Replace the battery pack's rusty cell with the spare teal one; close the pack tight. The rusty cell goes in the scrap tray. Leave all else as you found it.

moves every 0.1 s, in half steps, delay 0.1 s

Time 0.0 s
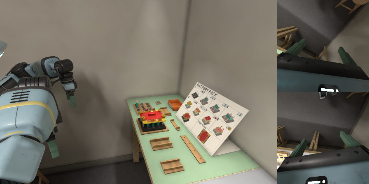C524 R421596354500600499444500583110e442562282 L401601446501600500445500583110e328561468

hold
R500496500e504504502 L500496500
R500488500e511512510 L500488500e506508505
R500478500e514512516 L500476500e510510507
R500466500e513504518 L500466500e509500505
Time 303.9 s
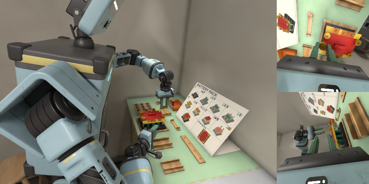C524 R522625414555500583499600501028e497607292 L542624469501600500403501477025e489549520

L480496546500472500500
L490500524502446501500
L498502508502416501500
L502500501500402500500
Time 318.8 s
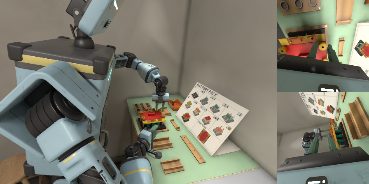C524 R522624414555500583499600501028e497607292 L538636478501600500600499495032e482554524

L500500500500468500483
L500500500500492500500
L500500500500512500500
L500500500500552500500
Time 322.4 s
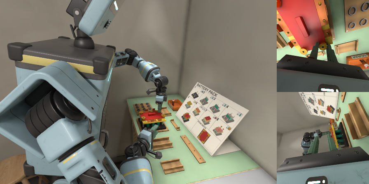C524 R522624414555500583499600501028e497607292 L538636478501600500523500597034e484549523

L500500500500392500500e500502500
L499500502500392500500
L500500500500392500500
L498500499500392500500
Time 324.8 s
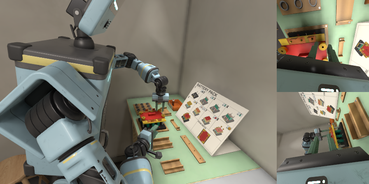C524 R522624414555500583499600501028e497607292 L538636478501600500600499495032e481555524

L500500500500468500483
L500500500500492500500
L500500500500512500500e503492499
L500500500500552500500
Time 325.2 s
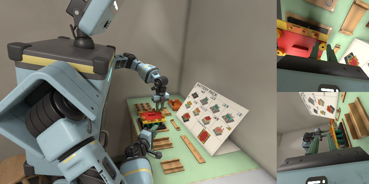C524 R522624414555500583499600501028e497607292 L538636478501600500596499527025e481556524

L500500500500588500500
L500500500500606500500
L500500500500608500500e505494498
L500500500500608500500
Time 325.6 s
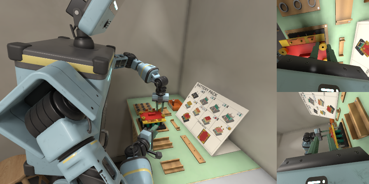C524 R522624414555500583499600501028e497607292 L538636478501600500596499472025e481555524

L500500500500610500500
L500500500502610501500
L498500499502608501500e505492498
L498500499500608500500
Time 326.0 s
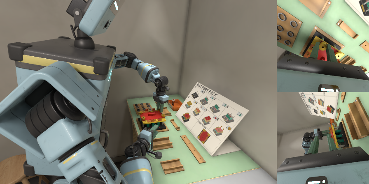C524 R522624414555500583499600501028e497607292 L538636478501600499545499411025e482554524

L500500500500610500500
L500500500500608500500e504494497
L500500500500608500500
L500500500500610500500
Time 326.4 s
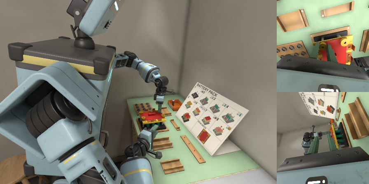C524 R522624414555500583499600501028e497607292 L538636478501600499466500406025e483553524

L500500500500610500500
L500500500500608500500e503492499
L500500500501608498500
L500500500501610498500
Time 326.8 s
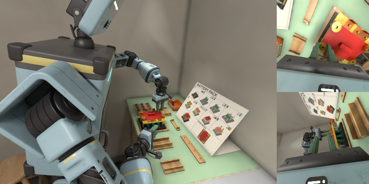C524 R522624414555500583499600501028e497607292 L538636478500600500408500461025e483552524

L500500500500610500500
L500500500500608500500e503492499
L500500500500608500500
L500500500500608500500
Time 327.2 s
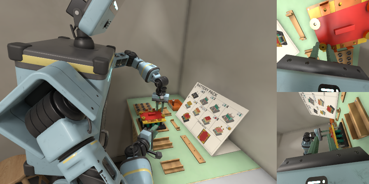C524 R522624414555500583499600501028e497607292 L538636478501600500409500541025e484551523

L500500500500610500500e503494499
L500500500500610500500
L500500500500608500500
L500500500500608500500
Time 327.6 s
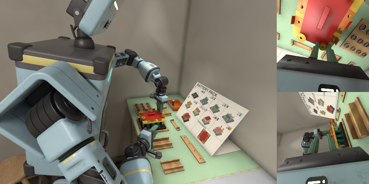C524 R522624414555500583499600501028e497607292 L538636478501600500468500595025e484550523

L500500500500602500500e504492497
L500500500500564500500
L500500500500522500500
hold
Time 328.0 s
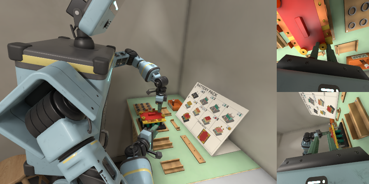C524 R522624414555500583499600501028e497607292 L538636478501600500534500594025e484549523

hold
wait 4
L499500497500456500510
L499500497500410500508
L498500499500392500500
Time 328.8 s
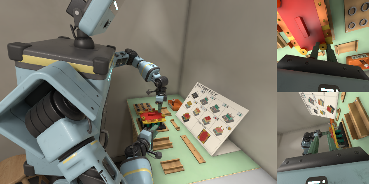C524 R522624414555500583499600501028e497607292 L538636478501600500523500597025e484549523

L500498500500392500500e500500500
L500500500500392500500
L502500501500392500500
L499500502500392500500
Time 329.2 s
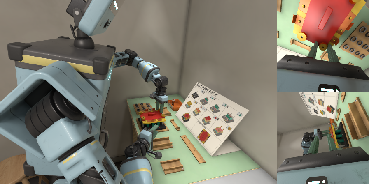C524 R522624414555500583499600501028e497607292 L538636477501600500445500584033e484550523

L500500500500392500500e500502500
L500500500500392500500
L501500498500390500500
L500500500500390500500
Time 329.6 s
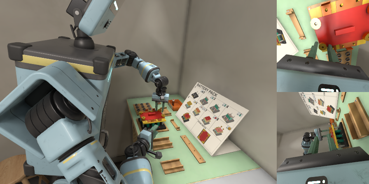C524 R522624414555500583499600501028e497607292 L538636478500600500402500518033e484551524

L500500500500392500500e497500501
L500500500501392498500
L500500500501392498500
L500502500500392500500
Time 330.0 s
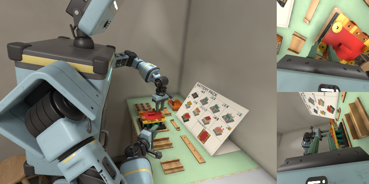C524 R522624414555500583499600501028e497607292 L538636477501600500420501440033e483552524

L500500500500392500500e499500502
L500500500500392500500
L500500500500392500500
L500500500500392500500
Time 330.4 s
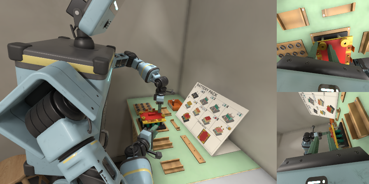C524 R522624414555500583499600501028e497607292 L538636477501600500489500401033e483553524

L500500500500392500500e497500501
L500500500500392500500
L502498501500392500500
L500502500500392500500
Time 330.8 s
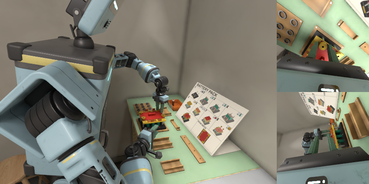C524 R522624414555500583499600501028e497607292 L538636477501600500565499424033e482554524

L500500500500392500500e499502502
L500500500500392500500
L500500500500398500500
L500500500500430500500
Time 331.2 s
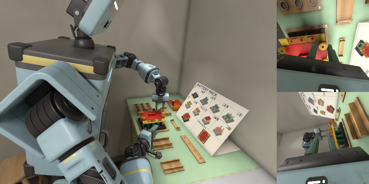C524 R522625414555500583499600501028e497607292 L538636477501600500600499495033e482555524

L500500500500468500483
L500500500500494500500
L498500499500512500500
L498500499500552500500e503492499
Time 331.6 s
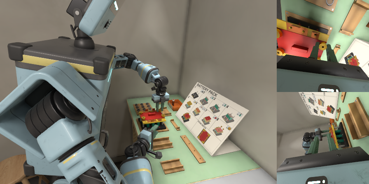C524 R522624414555500583499600501028e497607292 L538636478501600500596499527025e481556524

L500500500500590500500
L500500500500606500500
L500500500500608500500
L500500500500610500500e503492499
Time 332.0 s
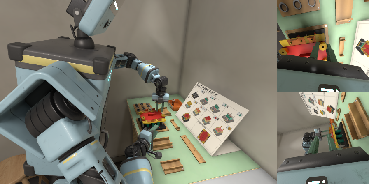C524 R522624414555500583499600501028e497607292 L538636478501600500596499471025e482555524

L500500500500610500500
L500500500500610500500
L500500500500610500500
L500500500500610500500e503492499
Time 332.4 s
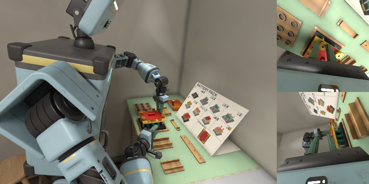C524 R522624414555500583499600501028e497607292 L538636478501600499544499410025e482554524

L501500498500610500500
L501500498500610500500
L501500498500610500500e503494499
L501500498500610500500
